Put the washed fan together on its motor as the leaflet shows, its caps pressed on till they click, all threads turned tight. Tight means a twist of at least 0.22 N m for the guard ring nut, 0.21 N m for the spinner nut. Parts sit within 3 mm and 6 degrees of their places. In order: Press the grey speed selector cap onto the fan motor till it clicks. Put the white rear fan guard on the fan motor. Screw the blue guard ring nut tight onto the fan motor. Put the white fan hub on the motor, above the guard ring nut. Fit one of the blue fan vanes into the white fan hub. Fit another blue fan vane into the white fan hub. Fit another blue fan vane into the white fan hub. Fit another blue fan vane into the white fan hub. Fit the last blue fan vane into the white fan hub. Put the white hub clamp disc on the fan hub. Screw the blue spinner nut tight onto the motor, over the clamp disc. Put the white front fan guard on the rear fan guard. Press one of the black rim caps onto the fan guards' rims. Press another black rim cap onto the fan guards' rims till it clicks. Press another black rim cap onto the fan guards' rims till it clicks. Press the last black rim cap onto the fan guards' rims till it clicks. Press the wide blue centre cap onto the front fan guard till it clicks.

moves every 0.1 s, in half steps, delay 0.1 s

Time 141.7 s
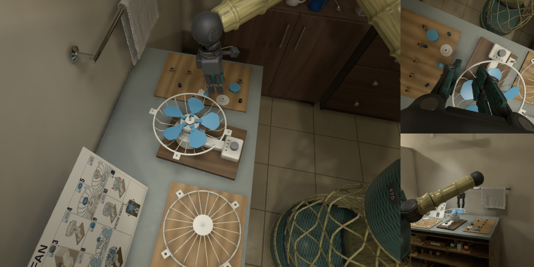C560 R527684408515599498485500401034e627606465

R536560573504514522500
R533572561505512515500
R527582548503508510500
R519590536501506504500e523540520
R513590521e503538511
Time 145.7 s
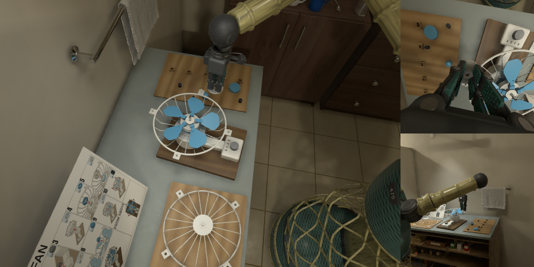C560 R522686406500600500465500406018e626605463

R444450419500510500500e435466444
R442452419500508500500e437468442
R442458419500508500500e435472438
R443472421500510500500e438478439
R456512436499508502500
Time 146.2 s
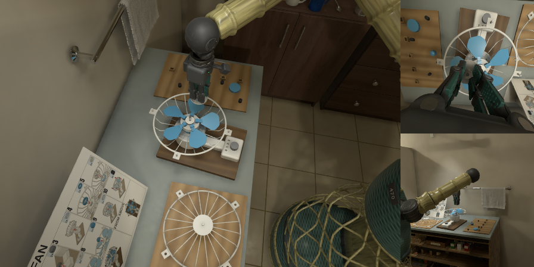C560 R506675385501600500456501410018e607597447

R468548457499506502500
R486560481
R496546495
R502524499
R502506499
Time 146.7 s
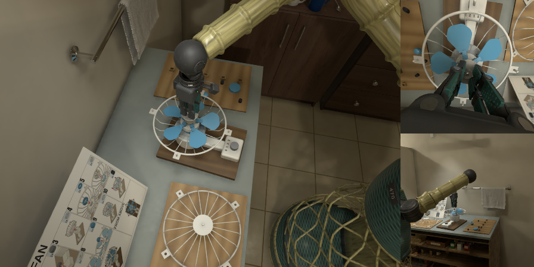C560 R502686379500600500454500411018e601600442

hold
hold
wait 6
R500502500
R500506500
R499510498
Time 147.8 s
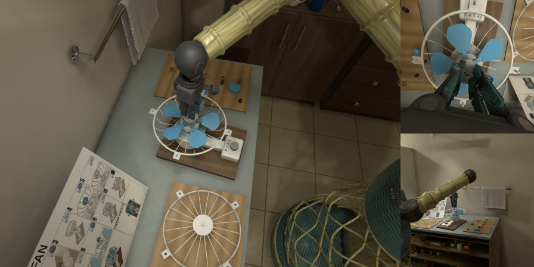C560 R502687379500600500454500411018e601600442

R499510498e496510501
R500510500502500499500
R502510499
R501508498
R501508498
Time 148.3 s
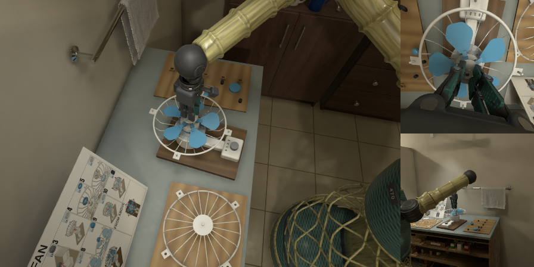C560 R502690379500600500454501411018e600601442

R500510500
R500512500
R502510499
R500510500
R499510498
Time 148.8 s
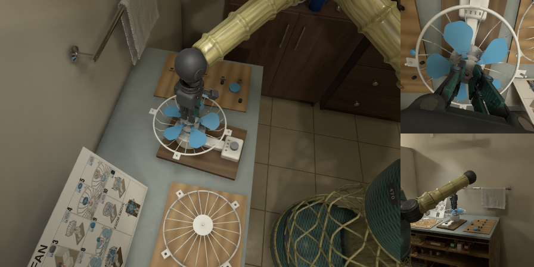C560 R502692379500600500454501411018e599602442

R499512498
R499516498
R500512500
R500508500
R500508500
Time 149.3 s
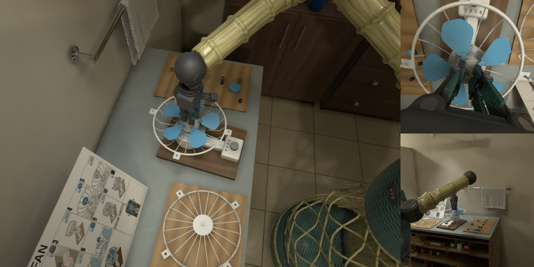C560 R502695379500600500454500411018e599603442

hold
hold
R500506500
R500504500500500500511
hold
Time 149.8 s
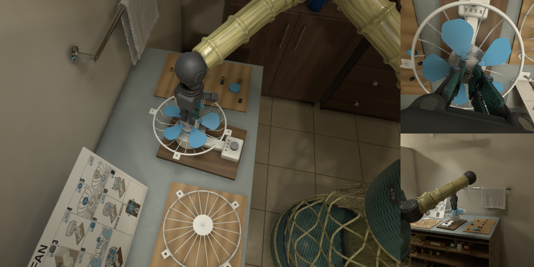C560 R502695379500600500454500411019e599603442

hold
hold
R501498498
R501482498e506498505
R500460500e509490503
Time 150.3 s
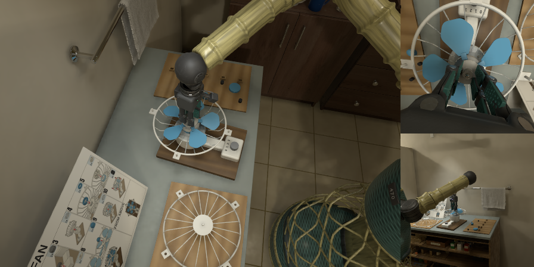C560 R502694379500600500454501411029e599603443

R502436508e518478505
R508424519500498500510e526474511
R516436547500494500500e540482528
R523458577500492500500e551496543
R528486594499490498500e555512552
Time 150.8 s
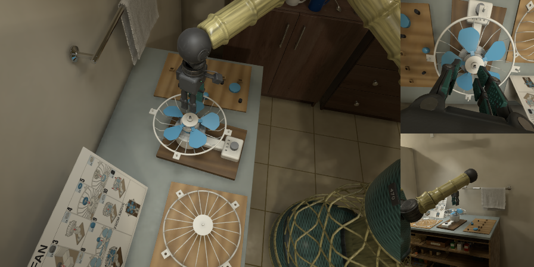C560 R505678389500600500457500410039e608599449

R529506598499488498500e555520552
R531518597500490500500e555524550
R531520595500490500500e554526548
R530530593500490500500e549530544
R526544588502490499500e543534539
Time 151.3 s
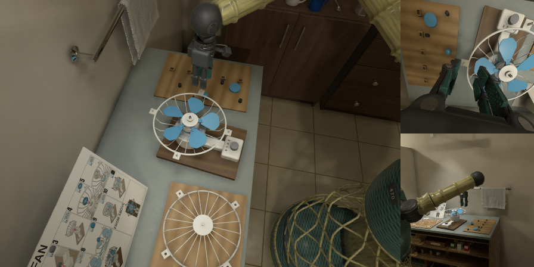C560 R513683415500600499467499406039e623605462

R523562577502492499500e535536533
R519574563500494500500e525538528
R514586548500494500500e515538521
R510594533e502540514
R505594517e494538508
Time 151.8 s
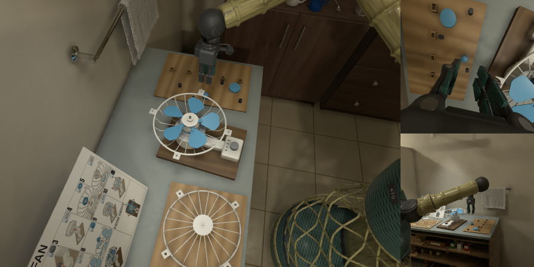C560 R518704431500600499473499404039e629616469

R502584508e490528503
R502562501e487522500
R501542498e492516500
R499522498
hold
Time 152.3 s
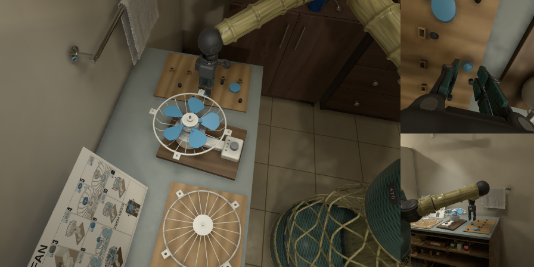C560 R519720433500600499472500404039e626622469

hold
hold
hold
R501512496502498499500
R500526494502496501500
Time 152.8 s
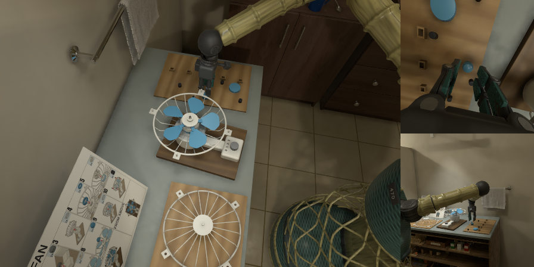C560 R519721432500600500473500404039e626622469

R499536496
R499538498
R502536499
R499526498e494516500
R499512498
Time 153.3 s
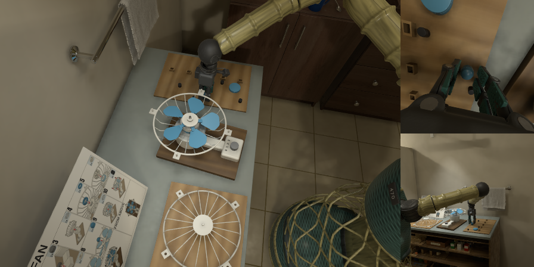C560 R518730432500600500474500403039e623625469

R502504499
hold
hold
R499498498500500500461
hold
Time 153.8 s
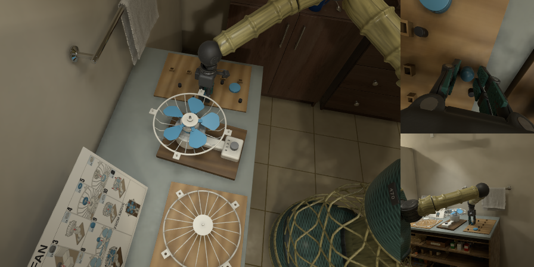C560 R519731432500600500474500403039e623626469

hold
hold
hold
hold
R499478498
R499454498
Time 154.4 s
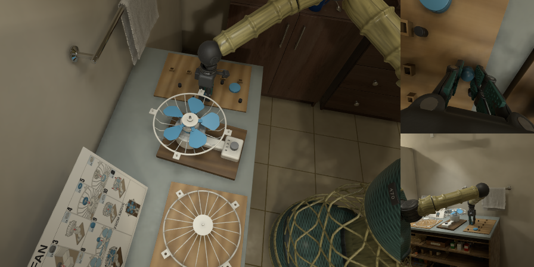C560 R519731432500600500474500403027e624625469

R501426498
R501406498e522470504
R501394496e521466502
R500390492499498498500e516464497
R493390477499492498500e505460490
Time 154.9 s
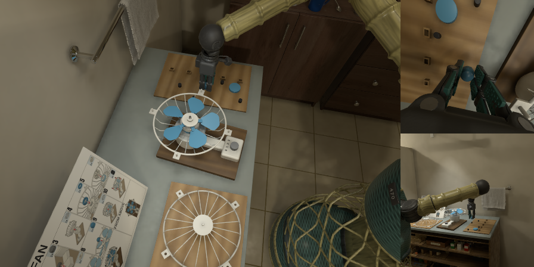C560 R518708431499600500474500403027e629616469

R488396460501486498500e493460483
R481410437502478499500
R476428420500472500500
R472444408500468500500
R470456400499466498500e448476459
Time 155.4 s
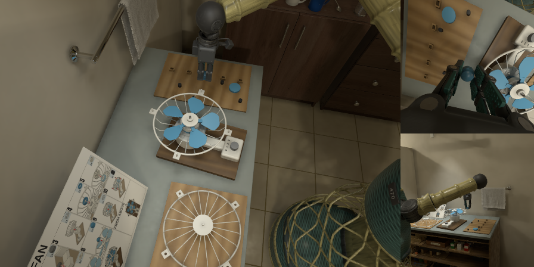C560 R514683416499600500493500400027e622605462

R469462397500464500500e443484457
R469466397500464500500e444482452
R471472396500464500500e443482448
R471482398498464501500e445484448
R475520418498472501500e451504461
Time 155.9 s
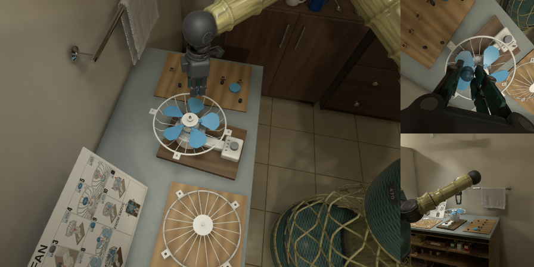C560 R506674388500600501527501404027e607600448

R483556444498482501500e459522475
R493564475500490500500e474528491
R498550494e487522500
R500524500e497510503
hold
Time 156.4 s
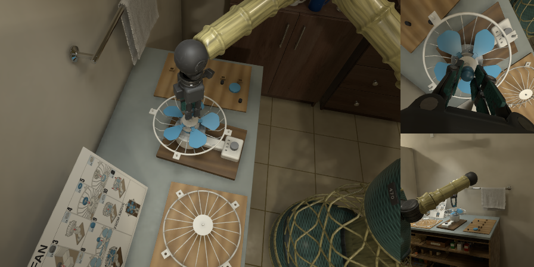C560 R503686378500600501539500408027e600605445

R499500498
hold
hold
R502498499
hold
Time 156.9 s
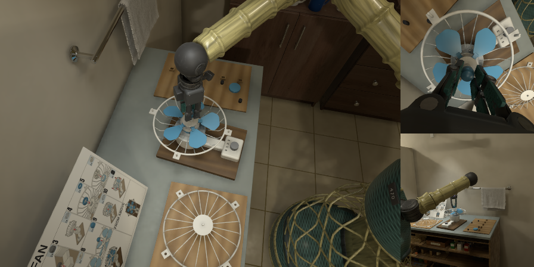C560 R502687378500600500539500408027e600605445

hold
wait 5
R499502498
R499506498498500501500
R498510501
R498510501
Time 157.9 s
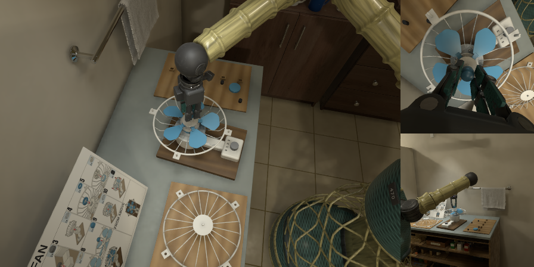C560 R502688378500600500539500408027e600606445

R500510500
R502508499
R502508501
R502510499
R500512500
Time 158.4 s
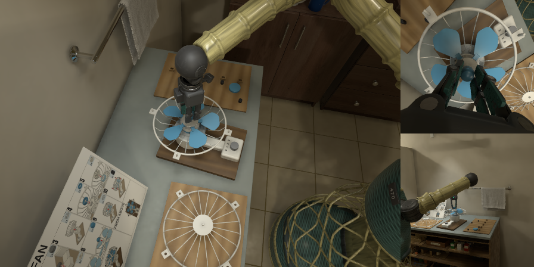C560 R503690379500600500539500408027e600607445

R499512498
R500500500
hold
hold
hold
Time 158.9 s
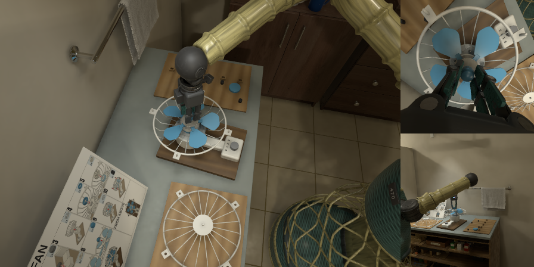C560 R502691379500600500539500408027e600607445

hold
hold
R502500499500510500500
R502500499500538500500
R502500499499562498500
R502500499499570498500
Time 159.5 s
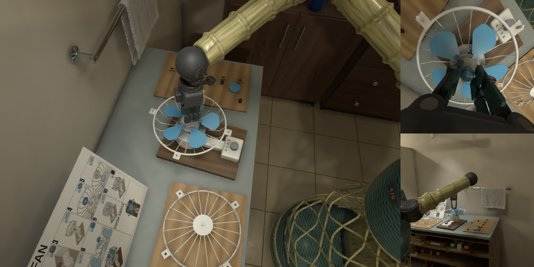C560 R502691379500600500514500401027e600604444

R502500499500570500500
R502498499498570501500
R500498500498572499500
R500498500499572498500
R500498500500570500500
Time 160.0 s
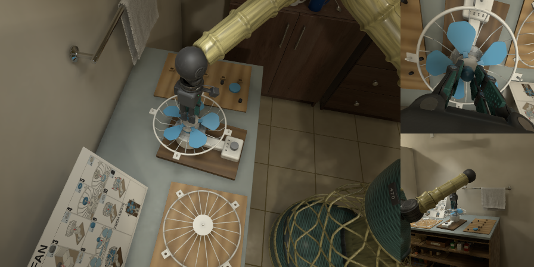C560 R502691379500600500450500414027e600597440

R500498500500570500500
R500498500500570500500
R500498500500570500500
R499500498500570500500
R499500498500570500500
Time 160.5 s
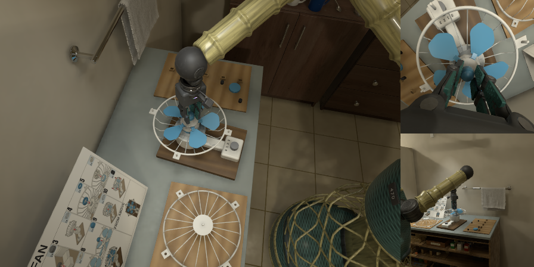C560 R502691379500600500407500463027e600590435

R499498498500570500500
R500498500498570501500
R500498500498570501500
R499498498500570500500
R499498498500570500500
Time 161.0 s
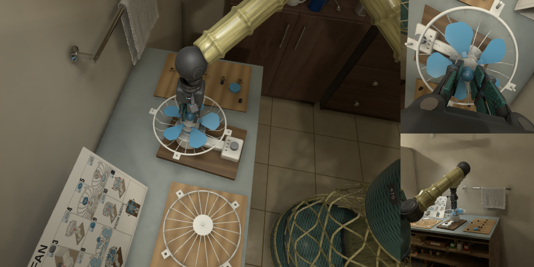C560 R502691379500600499404500528027e600582429

R499498498500570500500
R499498498499570498500
R499498498499570498500
R499500498500570500500
R499500498500570500500
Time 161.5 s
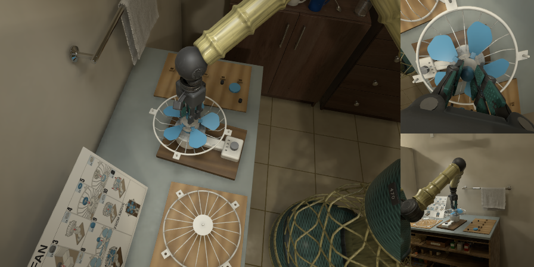C560 R502691379500600500442500582027e600574419

R499500498499570498500
R499498498499570498500
R499498498500568500500
R499498498500568500500
R499500498498570499500
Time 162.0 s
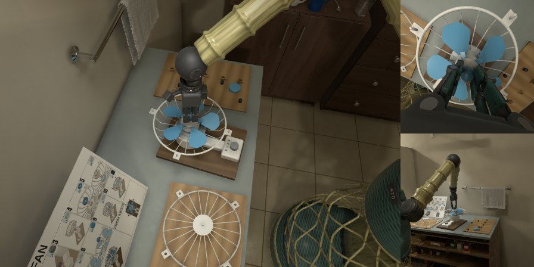C560 R502691379500600500504500600027e599566407

R499500498498570501500
R499498498500570500500
R499498498500570500500
R499500498500570500500
R499500498500570500500
